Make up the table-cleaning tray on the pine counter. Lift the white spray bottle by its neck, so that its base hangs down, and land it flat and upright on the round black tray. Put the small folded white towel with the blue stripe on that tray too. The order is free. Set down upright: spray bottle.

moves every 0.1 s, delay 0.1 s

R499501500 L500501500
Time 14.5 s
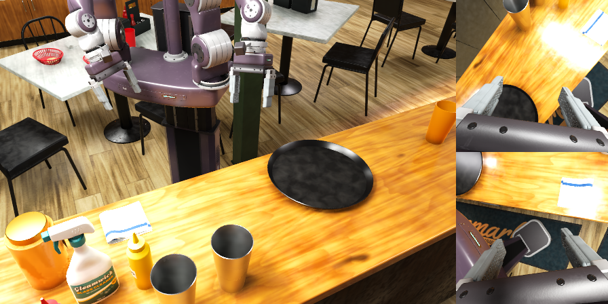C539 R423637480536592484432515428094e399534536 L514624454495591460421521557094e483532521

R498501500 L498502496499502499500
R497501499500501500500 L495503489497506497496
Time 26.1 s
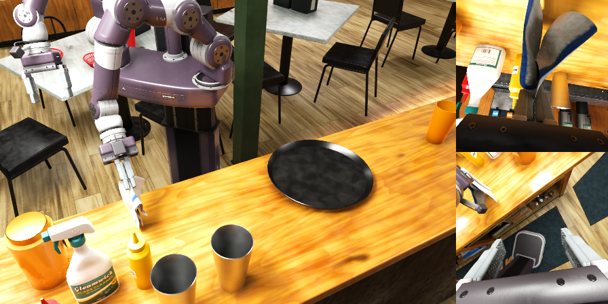C539 R370637482516592463401515495094e392534539 L432670421532568434590500543007e437569477

hold
hold
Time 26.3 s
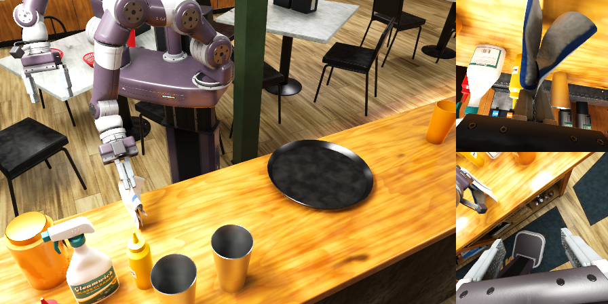C539 R370637482516592463401515495094e392534539 L432670421532568434590500543007e437569477

L510500502500498500500
L520500504500497500500
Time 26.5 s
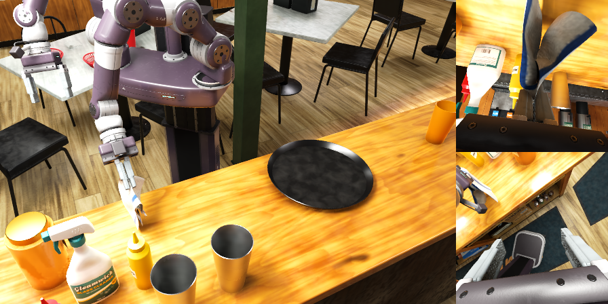C539 R370637482516592463401515495094e392534539 L432670421532568434590500543007e437569477

L534500506500495501500
L546500507500494501500
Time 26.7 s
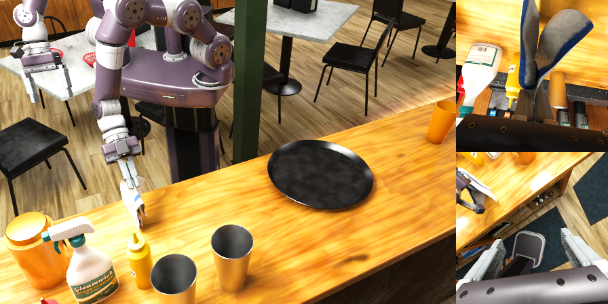C539 R370637482516592463401515495094e392534539 L437670422534568435589500546007e440567476

L554499508500492500500
L557499509500491499500
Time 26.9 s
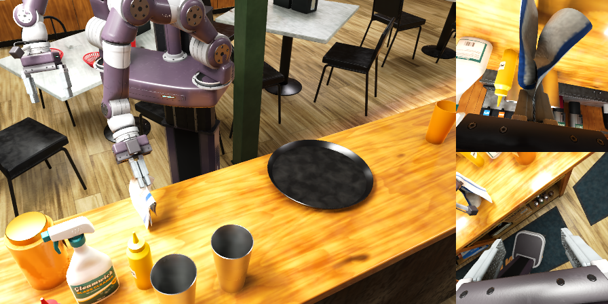C539 R370637482516592463401515495094e392534539 L447670423536569437587500550007e444565474

L558500510499491499500
L558500510499492500500
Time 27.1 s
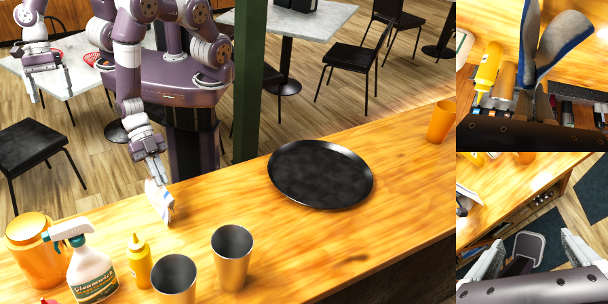C539 R370637482516592463401515495094e392534539 L459669425541569439583500555007e449564472

L558499510500491500500
L558499510500491500500
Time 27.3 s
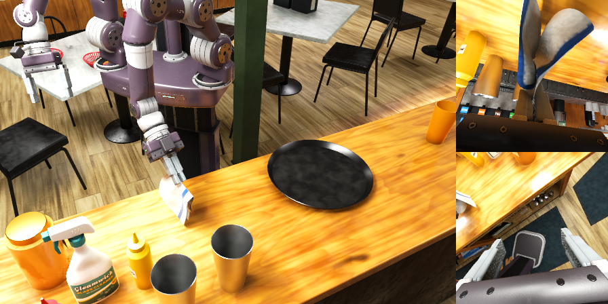C539 R370637482516592463401515495094e392534539 L471669426544568442580500560007e456563470

L558500510500491499500
L558500510500491499500
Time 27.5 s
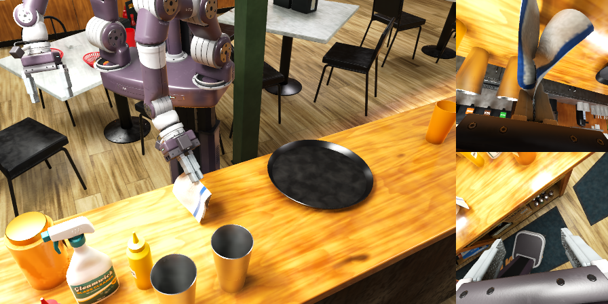C539 R370637482516592463401515495094e392534539 L480669427546569444577500564007e459562469

L557499510500491500500
L557499510500491500500
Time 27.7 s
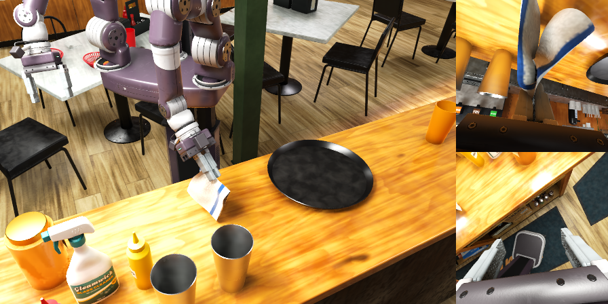C539 R370637482516592463401515495094e392534539 L496669429551569448572500570007e471561466

L557499510500491499500
L556499510499491499500
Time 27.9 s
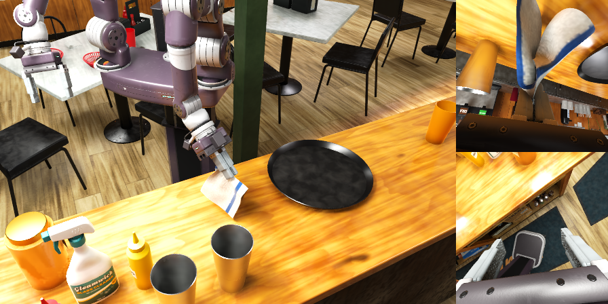C539 R370637482516592463401515495094e392534539 L508669431554569451567500574007e480561465

L556500510499491499500
L557500509500491499500
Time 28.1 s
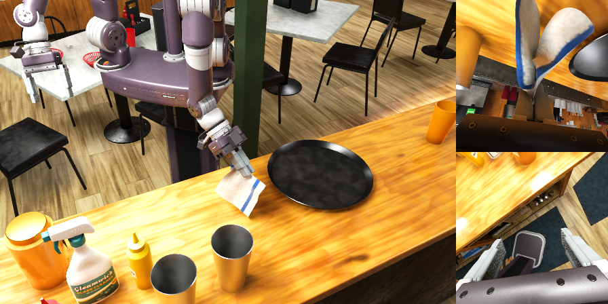C539 R370637482516592463401515495094e392534539 L517668432556569454564500577007e485561465

L557499509500491500500
L556499510500491500500
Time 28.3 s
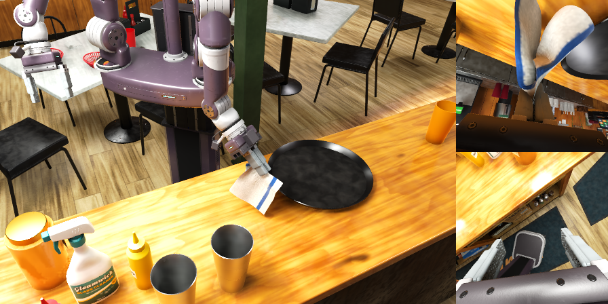C539 R370637482516592463401515495094e392534539 L532668434559569458558500582007e498561466

L557498510500491499500
L557499510500491499500
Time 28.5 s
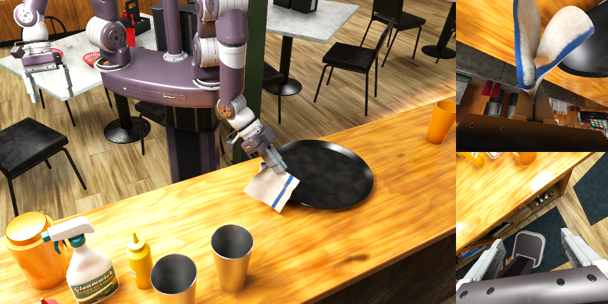C539 R370637482516592463401515495094e392534539 L540668435561569461554500584007e502561467

L555501512500491499500
L553503517500491499500
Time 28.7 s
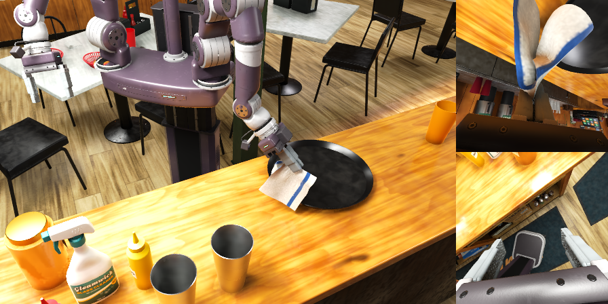C539 R370637482516592463401515495094e392534539 L553668437563569465548500588007e510561469

L547508526500492499500
L541513535499492499500
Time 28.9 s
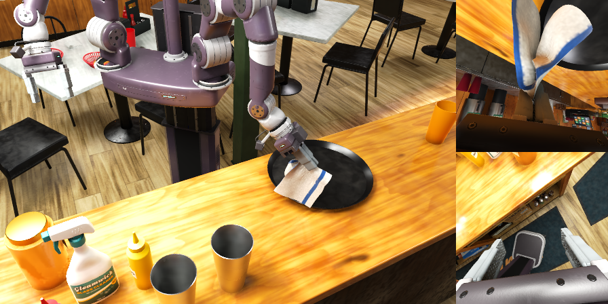C539 R371637482516592463401515495094e392534539 L566669441566569470541500591007e521563473

L528518542500492499500
L518521546500492499500
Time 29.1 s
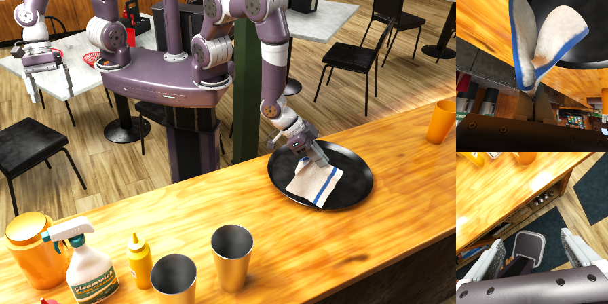C539 R371637482516592463401515495094e392534539 L575672449568568473536500593007e527567476

L512523544500495499500
L511524541500497500500
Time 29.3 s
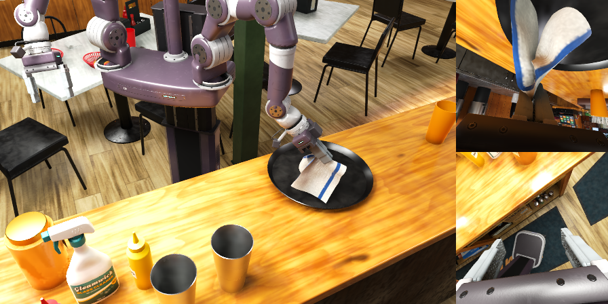C539 R371637482515592463401515495094e392534539 L578676459569568477532500595007e532571480

L510524538500498500500
L510523536
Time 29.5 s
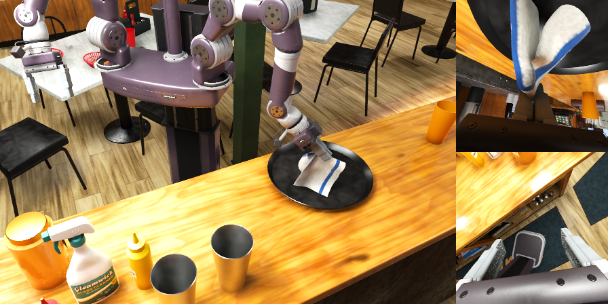C539 R371637482516592463401515495094e392534539 L581681467569568478530500595007e538575484

L509523535
L509523535
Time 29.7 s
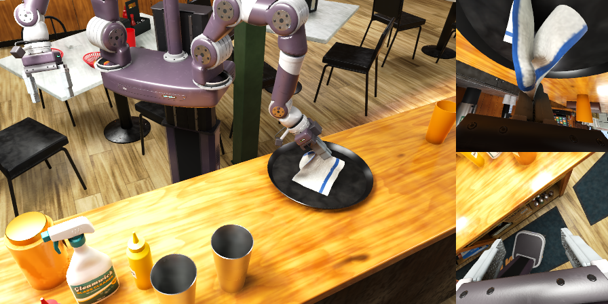C539 R371637482515592463401515495094e392534539 L583686474570568478530500595007e543580490

L508522534
L508522534
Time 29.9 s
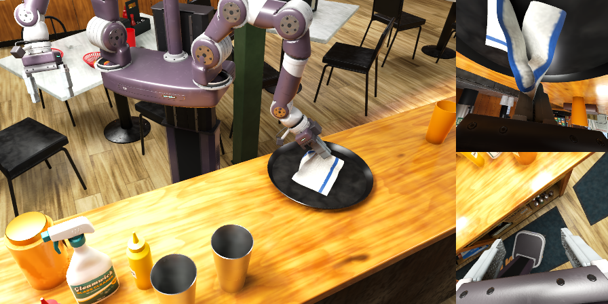C539 R371637482515592463401515495094e392534539 L585691481570568478530500595007e547585496

L508522533
L508520531
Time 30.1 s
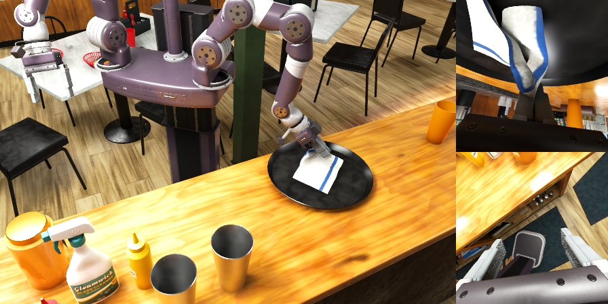C539 R371637482515592463401515495094e392534539 L587696489570568478530500595007e551590503

L507518527
L505514522
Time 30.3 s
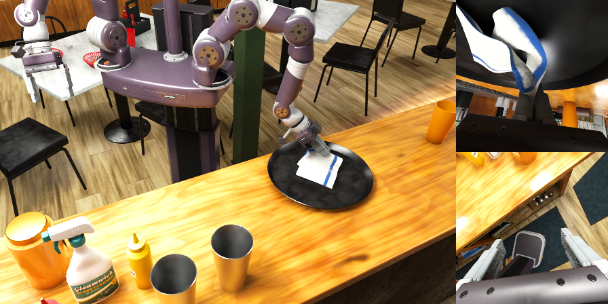C539 R371637482515592463401515495094e392534539 L590700495570568478530500595007e553594509

L504511518
L503509515500500500539
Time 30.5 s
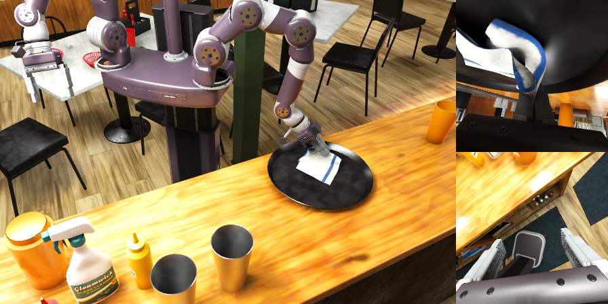C539 R371637482515592463401515495094e392534539 L591703499570568478530500595007e554596513

L501505509
hold
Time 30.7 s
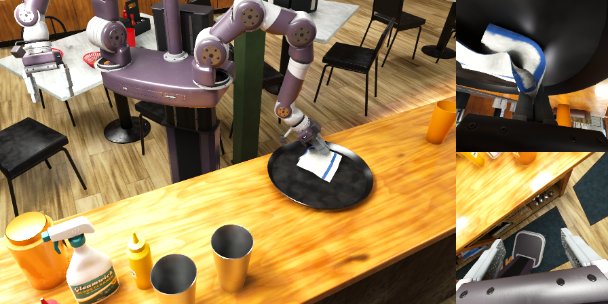C539 R371637482515592463401515495094e392534539 L592704502570568478530500595027e554597516

L500498499
L499497499
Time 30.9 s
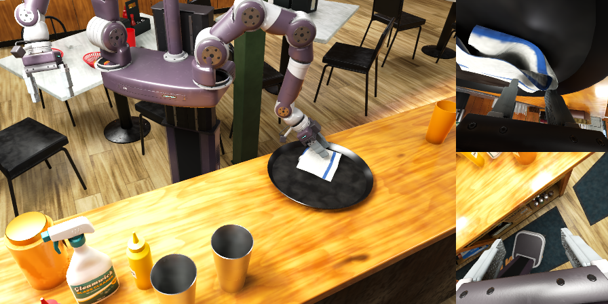C539 R371637482515592463401515495094e392534539 L592704503570568478530500595046e554597516

L499495500
L499495500
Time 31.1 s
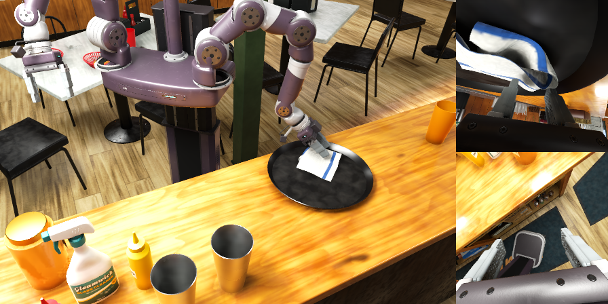C539 R371637482515592463401515495094e392534539 L592703502570568478530500595046e554596516

L499497500
L499499500
